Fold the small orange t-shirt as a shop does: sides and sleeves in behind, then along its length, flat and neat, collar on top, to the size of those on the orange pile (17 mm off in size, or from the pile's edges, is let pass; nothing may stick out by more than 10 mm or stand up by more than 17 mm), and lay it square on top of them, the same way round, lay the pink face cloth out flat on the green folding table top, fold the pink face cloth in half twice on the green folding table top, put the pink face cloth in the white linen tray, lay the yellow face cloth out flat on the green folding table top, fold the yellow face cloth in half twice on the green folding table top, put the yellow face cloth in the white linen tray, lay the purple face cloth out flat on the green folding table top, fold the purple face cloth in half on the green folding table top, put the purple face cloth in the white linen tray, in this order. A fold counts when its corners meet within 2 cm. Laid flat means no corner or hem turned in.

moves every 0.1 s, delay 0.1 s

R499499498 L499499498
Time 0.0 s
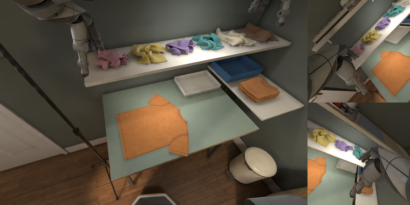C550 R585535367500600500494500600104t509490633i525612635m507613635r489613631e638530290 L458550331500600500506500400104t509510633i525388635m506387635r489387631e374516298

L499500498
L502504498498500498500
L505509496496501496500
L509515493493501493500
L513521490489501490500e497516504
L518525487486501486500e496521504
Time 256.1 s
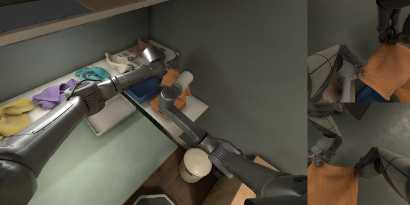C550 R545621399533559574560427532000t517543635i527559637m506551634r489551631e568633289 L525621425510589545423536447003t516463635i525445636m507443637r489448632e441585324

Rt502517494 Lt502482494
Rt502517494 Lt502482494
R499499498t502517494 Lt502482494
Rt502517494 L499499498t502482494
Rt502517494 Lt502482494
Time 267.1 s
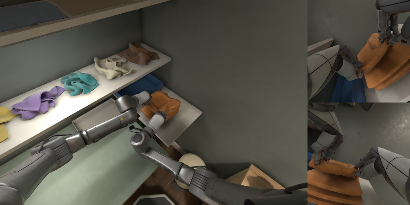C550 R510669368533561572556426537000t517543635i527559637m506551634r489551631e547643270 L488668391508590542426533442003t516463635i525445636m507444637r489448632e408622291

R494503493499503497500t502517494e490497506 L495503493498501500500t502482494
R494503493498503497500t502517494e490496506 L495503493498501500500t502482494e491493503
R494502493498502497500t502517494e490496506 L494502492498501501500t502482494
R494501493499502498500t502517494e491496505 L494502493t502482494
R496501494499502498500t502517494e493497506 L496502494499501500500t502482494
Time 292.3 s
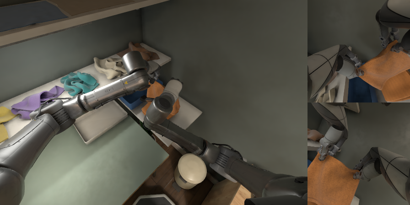C550 R523619371517579558546441566005t516535637i526555636m507556637r489552631e570635286 L498619389496598521441515421004t516462636i525442636m507442638r489448632e412598314

R497497487495490499500t503525492 L492498479495491499500t502480493
R496497486495490499500t503525492 L490498477496491499500t502480493
R495498486495490499500t503525492m499490496 L488498476496491500500t502480493
R494498487495491499500t503525492 L487499476495491500500t502480493
R493499488495491499500t503525492e507498502 L487499477495491500500t502479493e494503496
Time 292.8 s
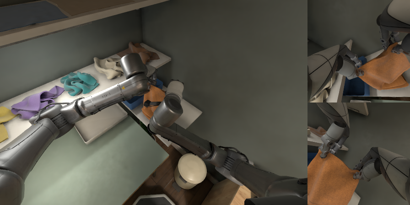C550 R521618365509584553531447579004t516535637i526555636m508556637r489552631e575635284 L493618378495599513456509411003t516462636i525442636m506443638r489448632e410601311

R493499489495490499500t503525492 L488500478495490500500t502479493
R492499490495490499500t503525492 L489500478495490500500t502479493
R492501490495491499500t503525492 L489501478495491499500t502479493
R491502489495491499500t503525492m498491495 L488503478495491499500t502480493
R490504488495491498500t503525492 L488505479495491500500t502480493
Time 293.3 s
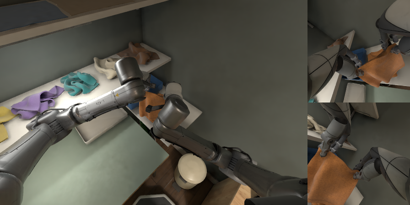C550 R517618359502589546517454587004t516535637i526555636m508556638r489552631e578635284 L487618367495600504471503404003t516462636i525442636m506443638r489448632e408605307

R489506489495490498500t503525492 L488507479495491500500t502479493
R489507489495490499500t503525492 L487508478495491499500t502479494
R489508488495491499500t503525492 L487509478495491499500t502479494
R490508489496492498500t503525492 L488509480496491499500t502479493
R491506491497493498500t503525492 L490508483497492500500t502479493e495506491
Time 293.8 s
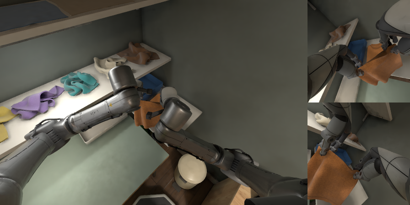C550 R511622354498593538499462593004t516535637i526555636m507555637r489552631e579635283 L481622355498600495488495401003t516462636i525442635m506443638r489448632e406611301

R493505493497494499500t503525492 L492506487497494500500t503479493e493500496
R495504494498495500500t503525492 L495504491498497500500t502479493e493498498
Rt503525492 L497501495t502479493e496498500
Rt503525492 L499499498500499500500t502479493
Rt503525492 Lt502479493
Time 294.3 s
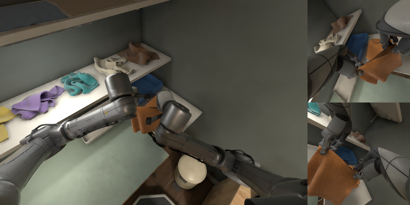C550 R507626350496594533488467594004t516535637i526555636m507555637r489552631e580635282 L476626348500600490498490400003t516462636i525442636m506443638r489448632e403613298

Rt503525492 Lt502479493
Rt503525492 Lt502479493
Rt503525492 Lt502479493
Rt503525492 Lt502479493
Rt503525492 Lt502479493
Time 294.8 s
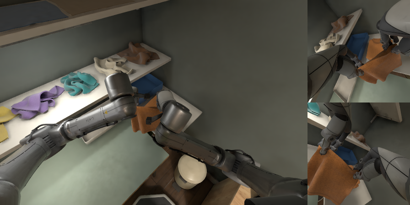C550 R507626350496594533488467594004t516535637i526555636m507555637r489552631e580635282 L476626348500600490499490400003t516462636i525442636m506443638r489448632e403613298

Rt503525492 Lt502479493
Rt503525492 Lt502479493
Rt503525492 Lt502479493
Rt503525492 Lt502479493
Rt503525492 Lt502479493
Rt503525492 Lt502479493
Rt503525492 Lt502479493
Rt503525492 Lt502479493 B499500501
Rt503525492 Lt502479493 B496502508
Rt503525492 Lt502479493 B489505519
Rt503525492 L499499497500500500500t502479493 B482508531
R497497495500500499500t503525492 L497498495t502479493 B476511542
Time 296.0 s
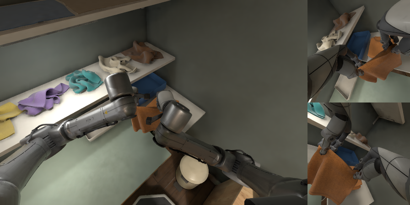C550 R507626349495595532488467594004t516535637i526555636m507555637r489552631e580635281 L476626347500599490499490401003t516462636i525442636m506443638r489448632e403613298

Rt503525492 Lt502479493 B470514553
Rt503525492 Lt502479493 B464516561
Rt503525492 Lt502479493 B460517568
Rt503525492 Lt502480493 B458518572
Rt503524492 Lt502480493 B457518575
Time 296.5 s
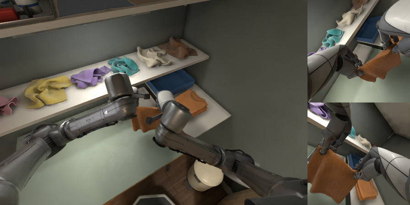C550 R507626349496595532488468594004t516535636i526555636m507555637r489552631e580635282 L476626347500599490499490401003t516462636i525442636m506443638r489448632e403613297

Rt503524492 Lt502480493 B456518576
Rt503524493 Lt502479493 B456518575
Rt503524493 Lt502479493 B459518571
Rt503524493 Lt502479493 B462516566
Rt503524492 Lt502480493 B466514558
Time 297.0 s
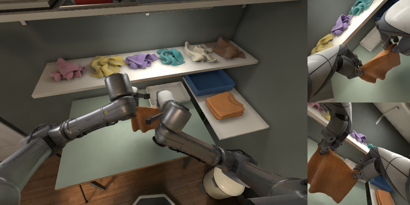C550 R507625350496595532488467594003t516536637i526555636m507555637r489552631e583635283 L476626348500599490499490401003t516462636i525442635m506443638r489448632e406613303

Rt503524492 Lt502480493 B471513550
R503500500t503524493 Lt502480493 B478511540
Rt503524493 Lt502480493 B484508529
Rt503524493 Lt502480493 B490504516
Rt503524492 Lt502480493
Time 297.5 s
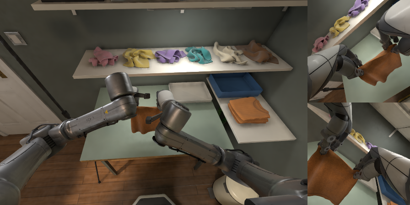C550 R507626351496595532488467594003t516536637i526555636m507555637r489552631e580635284 L476626349500600490499490400003t516462636i525442635m506443638r489448632e403613299

Rt503524492 Lt502480493
Rt503524492 Lt502479493
Rt503524493 Lt502479493
Rt503524493 Lt502480493
Rt503524493 Lt502480493
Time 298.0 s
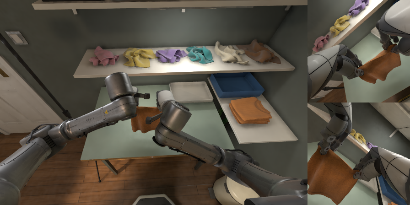C550 R507626350496595532488468594003t516536636i526555636m507555637r489552631e579635282 L476626348500599490499490401003t516462636i525442635m506443638r489448632e402613297

Rt503524492 Lt502480493
Rt503524492 Lt502479493
Rt503524492 Lt502479493
Rt503524493 Lt502480493
Rt503524493 Lt502480493
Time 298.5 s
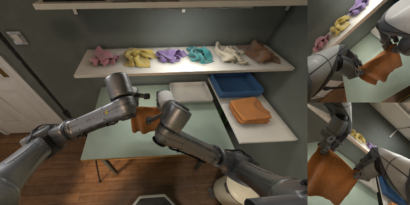C550 R507626350496595532488468594003t516536636i526555636m507555637r489552631e580635283 L476626348500599490499490401003t516462636i525442635m506443638r489448632e403613298

Rt503524493 Lt502479493
Rt503524492 Lt502479493
Rt503524492 Lt502480493
Rt503524492 Lt502480493
Rt503524493 Lt502479493
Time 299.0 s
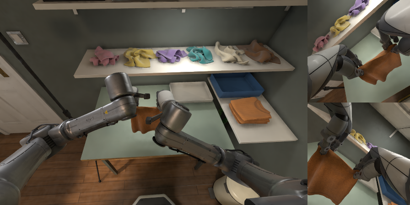C550 R507626350496595532488467594003t516536636i526555636m507555637r489552631e580635283 L476626348500599490499490401003t516462636i525442635m506443638r489448632e403613298

Rt503524493 Lt502479493
Rt503524493 Lt502479493
Rt503524492 Lt502480493
Rt503524492 Lt502480493
Rt503524492 Lt502479493
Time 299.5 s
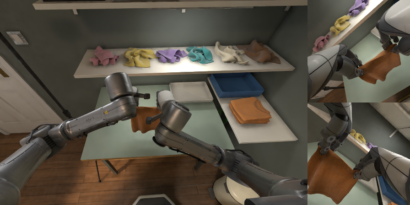C550 R507626350496595532488467594003t516536636i526555636m507555637r489552631e580635283 L476626348500599490499490401003t516462636i525442635m506443638r489448632e403613298

Rt503524493 Lt502479493
Rt503524493 Lt502480493
Rt503524493 Lt502480493
Rt503524492 Lt502479493
Rt503524492 Lt502479493
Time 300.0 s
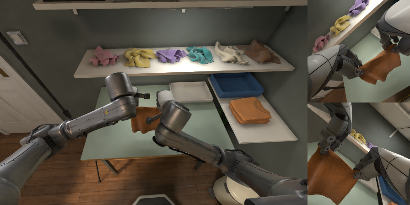C550 R507626350496595532488467594003t516536637i526555636m507555637r489552631e580635283 L476626348500599490499490401003t516462636i525442635m506443638r489448632e403613298

Rt503524492 Lt502480493
Rt503524493 Lt502480493
Rt503524493 Lt502479493
Rt503524493 Lt502479493
Rt503524492 Lt502480493
Rt503524492 Lt502480493
Rt503524492 Lt502479493
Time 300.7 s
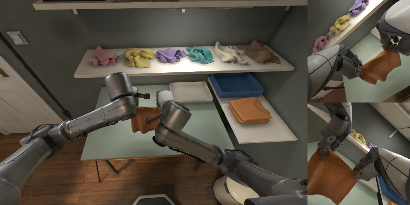C550 R507626350496595532488467594003t516536636i526555636m507555637r489552631e580635283 L476626348500599490499490401003t516462636i525442635m506443638r489448632e403613298

Rt503524493 Lt502479493
Rt503524493 Lt502479493
Rt503524493 Lt502480493
Rt503524492 Lt502480493
Rt503524492 Lt502479493
Rt503524492 Lt502479494
Rt503524493 Lt502479493
Rt503524493 Lt502479493
Rt503524493 Lt502480493
Rt503524492 Lt502480493
Rt503524492 Lt502480493
Rt503524492 Lt502480493
Rt503524493 Lt502480493
R501502496501500500500t503524493 L500502496501500500500t502480493
R501506492502500500500t503524493 L501506492502500500500t502480493
R501510486503500501500t503524492 L502510486504500500500t502480493
R502514481504500501500t503524492 L502513481505500500500t502480493
R503515478505500500500t503524492 L502514479506501500500t502480493
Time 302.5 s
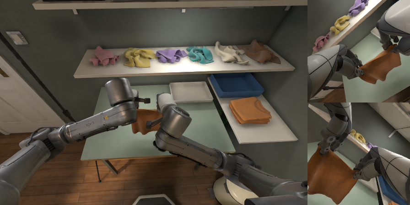C550 R507628347496594535488465593003t516536637i526555636m507555637r489552631e581637278 L476629345500600493499493400003t516462636i525442635m506443638r489448632e402615295

R503515478504500500500t503524493 L503515479505501500500t502480493
R502515479504500501500t503524493e512504477 L502515479504500500500t502480493
R502515480503500501500t503524493e512503478 L502514479504500500500t502480493
R502514479503500500500t503524492e510503478 L502513478504500500500t502480493
R501512477t503524492e508503478 L501512478503500500500t502480493
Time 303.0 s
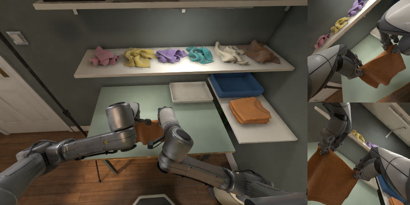C550 R508637336495591542489458590003t516536637i526555636m507555637r489552631e588640264 L478637335500600503498503400003t516462635i525442635m506443638r489448632e399622286

R501511476502500500500t503524492e507502478 L501510476502500500500t502480493
R502509474t503524493e508502478 L501509474502500500500t502480493
R502508473501500501500t503524493e507502478 L502508472502500500500t502480493
R501508473501500501500t503524493e507501477 L502508472502500500500t502480494
R501508473501500500500t503524492e507500478 L502508473t502480494
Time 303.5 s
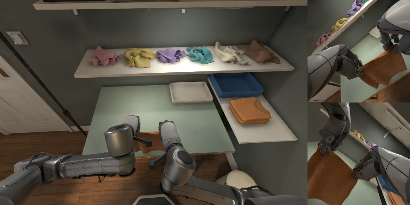C550 R509642323494589545490454588003t516536637i526555636m507555637r489552631e592641252 L478642322500600508498508400003t516462635i525442635m506443638r489448632e398627276

R501508475t503524492 L501508475501500500500t502480493
R501510479t503524492i497488495 L501510479t502480493
R501512483t503524492 L501512483t502480493
R501517487t503524492 L501516487t502480493e495502489
R501522490t503523493 L500521489499500500500t502480493e493501489
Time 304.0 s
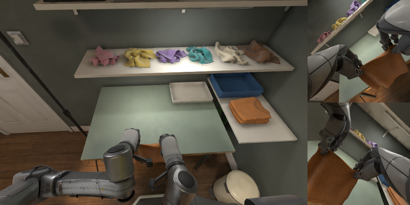C550 R510648312495589546490454588003t516537636i527555636m507556637r489552631e595641241 L479648310500599510498510401003t516462635i525442636m506443638r489448632e397632268

R501524492t503523493 L500524492498500500500t502480493e494502489
R501523494499499500500t503523493 L500524495497500500500t502480493e495502490
R500520499498499500500t503524493i495488496 L500520500496500500500t502480493e496500495
R500515506496500500500t503524493 L500515506496500500500t502480493e497497502
R499511515494500499500t503523492 L499511515495500500500t502480493e498495509
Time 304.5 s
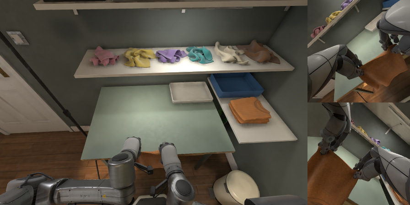C550 R510660309494589545489455589003t516537636i527556636m507556637r489552631e598640237 L479660307500600506498506400003t516462635i525442635m506443638r489448632e395632263

R499509523493500499500t503523492 L498509523493500500500t502480493e500494515
R498508527492500499500t503523492 L499509527492500500500t502480493e501494518
R499508528492500499500t503523492 L499508529492500500500t502480493e502493519
R499508526492500499500t503523492 L499509526493500500500t502480493e502493518
R499509522493500499500t503524493 L499510522494500499500t502479493e502493515
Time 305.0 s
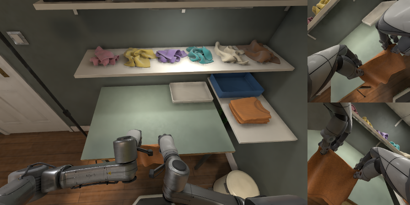C550 R509667320496595532489467594003t516536636i526556636m507555637r489552631e595641247 L478667319499600492498492400003t516462635i525442635m506443638r489448632e395629270

R499511520494500499500t503524493 L499512520494500499500t502479493
R499513519494500499500t503524492 L498513519494500500500t502479493
R499515519493500499500t503524492e495498520 L499514519494500500500t502479493
R499514519494500500500t503524492e495497521 L499515519494500500500t502479493
R499515519494500500500t503524492 L499516519494499500500t502479493
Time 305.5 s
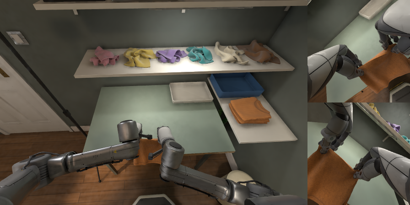C550 R509674332498598519488481597003t516536636i526556636m507555637r489552631e591641258 L478674331500598479498479402003t516462636i525442635m506443638r489448632e397626278

R499515518494500499500t503524492 L499515519495499500500t502479493
R500515518494500499500t503524492 L499515518495500500500t502479493
R500515518494500499500t503524492 L499515518495500500500t502479493
R499515519495500500500t503524492 L499516518495500500500t502479493
R499515519495500500500t503524492 L499516519495500500500t502479493
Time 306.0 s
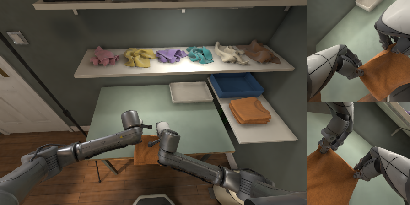C550 R508684342499600507488493599003t516536636i526556636m507555637r489552631e587639267 L477683341499595468498468405003t516462636i525442635m506443638r489448632e402625284

R499514519495500499500t503524492e492495520 L499515519495500500500t502479493
R499514519495500499500t503524492e492495521 L499515519495500500500t502479493
R500515518495500500500t503524492e491495519 L499514519496500500500t502479493
R499515518495500500500t503524492 L499514518496500500500t502479493
R499513517496500499500t503524492 L499513517496500500500t502479493
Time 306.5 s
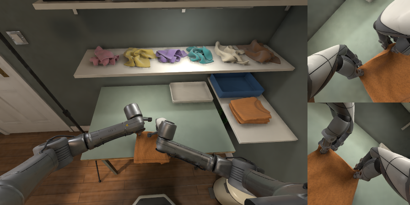C550 R508693352500600497488503599003t516536636i526556636m507555637r489552631e583637276 L477693351499591458498458409003t516462636i525443635m506443638r489448632e410622291

R500511515497500499500t503524492 L499512516497500500500t502479493
R500508513497500500500t503524492 L499509512498499500500t503479493
R499507509498500500500t503524492 L499507509498499500500t503479493
R499503505499500500500t503524492 L500504505t503479493
R500501501t503524492 Lt503479493
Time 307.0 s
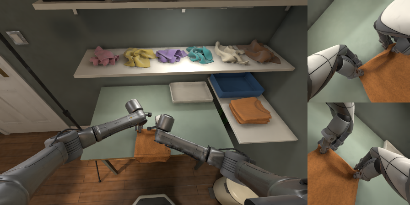C550 R507699360501599490488510599003t516536636i526556636m507555637r489552631e577635283 L476699359499587451499451413003t516462636i525443635m506443638r489448632e418620297

Rt503524492 L499499499t503479493
Rt503524492 Lt503479493
Rt503524492 Lt503479493
Rt503524492 Lt503479493
Rt503524492 Lt503479493
Rt503524492 L498500499t503479493
R499499499t503524492 Lt503479493e499497503
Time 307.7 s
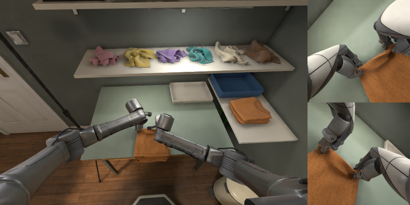C550 R507700361501599489488511599003t516536636i526556636m507555637r489552631e577635284 L476700359499587451499451413003t516462636i525443635m506443638r489448632e418620297

Rt503524492 Lt503479493
Rt503524492 Lt503479493
Rt503524492 Lt503479493
Rt503524492 Lt503479493
Rt503524492 Lt503479493
Rt503524492 Lt503479493
Rt503524492 Lt503479493
R500500500t503524492 L500499500t503479493
R500502502t503524492 L500501502t503479493
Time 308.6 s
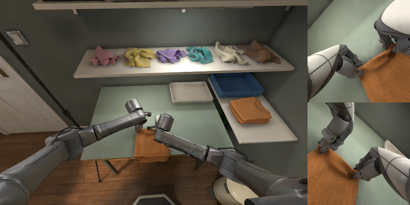C550 R507699361501599489488511599003t516536636i526556636m507555637r489552631e577635284 L476700359499587451499451413003t516462636i525443635m506443638r489448632e417620297

R500503505499500500500t503524492 L500503505499500500500t503479493
R500504506t503524492 L500504506t503479493
R500504506499500500500t503524492 L499503506t503479493
Rt503524492 L500502503500500500500t503479493
R500500500t503524492 L500500500t503479493
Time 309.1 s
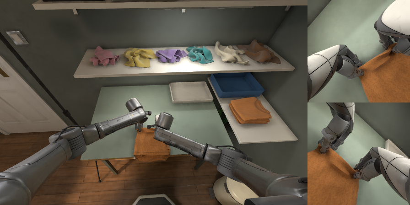C550 R507701363501599488488512599003t516536636i526556636m507555637r489552631e575634286 L476702362499587450499450413003t516462636i525443635m506443638r489448632e420619299

Rt503524493 Lt503479493
Rt503524493 Lt503479493
Rt503524493 Lt503479493
R500500500t503524492 Lt503479493
Rt503524492 Lt503479493
Rt503523493i497489496 Lt502480493i499509497
R500500501t502514495i499496498m499499497r500507501 L500499501t501488496i500502499m500502497r500494500
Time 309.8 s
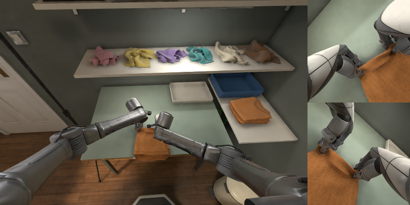C550 R507702364501599488488512598003t516536636i526556636m507556637r489552631e575634286 L476702363499587450499450413003t516462636i525443635m506443638r489448632e421619299

R500499503t500500497i500510500m500511498r500516501 L500498503t499502498i500490500m500490498r500485500
R500498506t499492498i500518500m500518499r500520501 L500497505t498510499i500483500m500485499r500480501
R499497507t498490498i500518498m500517499r500512499 L499496507t498513499i499484499m500485498r500487500
R499495507t498490499i499513498r500509499 L500495507i500491500m500490499r500490499
R500494506t499496500i499505500m500503500 L500495506t499503500m500496500r500495499
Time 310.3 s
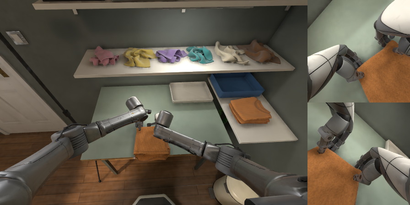C550 R507701366501599488488512598021t515532634i526568636m507570636r489569632e574634288 L476701364499587450499450413021t515468634i525430635m506431636r488431632e422618301

R500494504i499500500 L500494504
R500494503t500501500 L500494503i500501500
R500494503t500501500i500499500 L500493502
R500493503 L500493502
R500492502501500500500 L499493502501500500500
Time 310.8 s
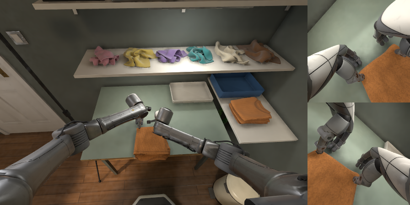C550 R506699369501599488488512599033t515526634i525575635m507575635r489575631e573632290 L476698368499587450499450413032t515474634i525425635m507425636r488424631e423616302

R500492501 L499492501502500500500
R499492501501500500500e502496505 L500491500
R499491500502500500500 L500491500502500500500
R500492500 L500491500
R501493500501500500500 L500492500502500500500
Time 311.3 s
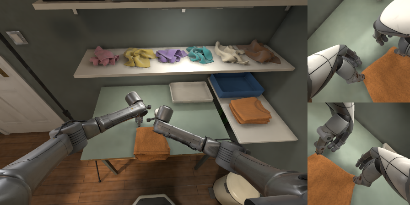C550 R506695370501599490488511599033t515526634i525575635m507575635r489575631e575631291 L475695369499588452499452412032t515474634i525425635m507425636r488424631e421616303

R500493500 L500494500
R500495499 L499496499
L500497498
hold
hold
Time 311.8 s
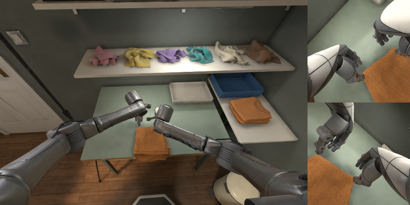C550 R506692371501600491488509599033t515526634i525575635m507575635r489575631e575631291 L475692369499589454499454411032t515474634i525425635m507425636r488424631e419615302

R500498497501500500500 L500498498501500500500
R501491492503500501500 L499490492504500500500
R503483485505500501500 L498482484507500500500
R505476475508500501500 L497476474510500500500
R506475468510500501500 L497475467513500500500e467507477
